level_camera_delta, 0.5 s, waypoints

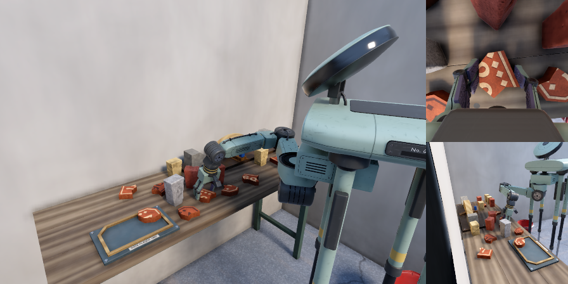R -33 629 1002, -18 94 29, 85 0 53, 70. Base. Camera 657, 0 36 93, 100 -1 0

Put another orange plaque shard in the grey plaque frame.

R437450347500443500490 B500500500
